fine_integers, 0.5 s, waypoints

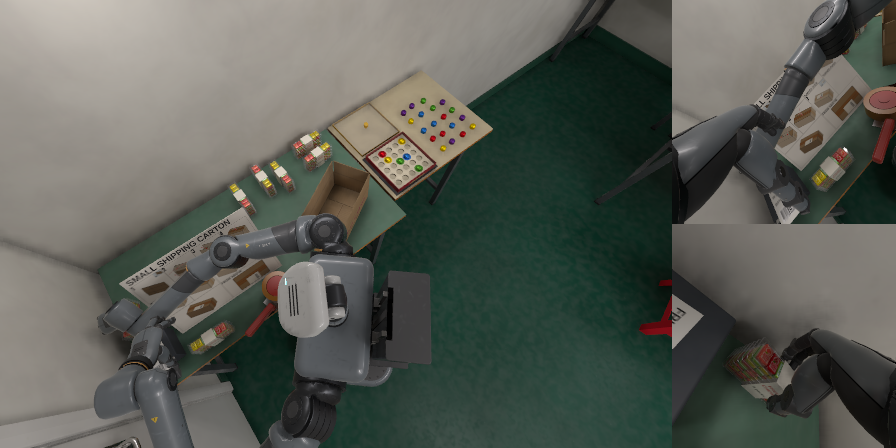R 771 47 873, 15 -31 -94, 88 48 -2, 50, tips 17 13 124, 27 80 125, 6 80 124, -13 40 66. L 477 105 1094, 0 0 -100, -46 89 0, 96, tips 16 12 122, 29 -106 124, 6 -107 125, -13 -40 67. Base. Camera 17 97 1968, 6 -39 -92, -99 -10 -2
77132,4723,87254,14459,24350,-2780,5006,1671,1339,12381,2654,7979,12472,560,8011,12439,-1311,4024,6624,47703,10452,109439,-7434,30495,38,9600,1639,1248,12197,2905,-10586,12353,560,-10681,12468,-1311,-4038,6676,0,0,0

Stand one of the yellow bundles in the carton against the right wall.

77152,4731,87252,14355,24394,-2741,4036,1671,1839,12381,2654,7479,12472,560,7511,12439,-1300,4043,6693,47644,10447,109441,-7496,30506,-4,9600,1657,1199,12225,2942,-10577,12404,560,-10697,12465,-1322,-4036,6684,28,0,-2
